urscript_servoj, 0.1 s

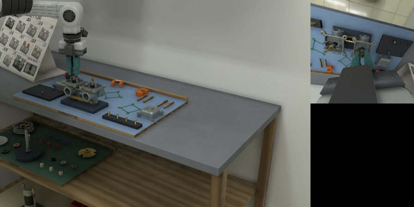R joints -71 78 102 129 -73 -88 99, 625 32 143, 0 0 -100, -37 93 0, 15. Torso joints 534. Base. Camera -581 -1080 705, 78 48 -39, 53 -85 2
servoj([-1.2381, 1.3606, 1.7882, 2.2466, -1.2729, -1.5372, 1.7286])
rq_move(214)
set_torso([0.534])
set_base([0.000, 0.000, 0.0000])

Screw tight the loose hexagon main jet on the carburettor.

servoj([-1.2608, 1.2840, 1.7459, 2.2479, -1.2409, -1.6173, 1.2371])
set_base([0.000, 0.000, -0.0001])
